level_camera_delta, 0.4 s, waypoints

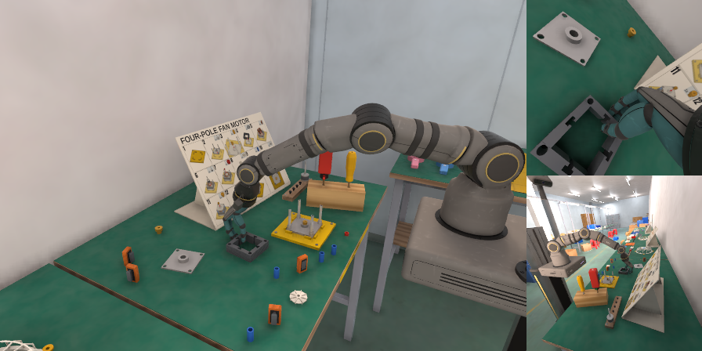R -62 561 840, 28 94 -21, -77 35 54, 12, tips 13 28 105, 18 52 106, 3 52 105. Base. Camera 577, 0 40 92, 100 -1 0

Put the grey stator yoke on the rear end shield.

R500500500500500500488t503524489i499486493m501491497
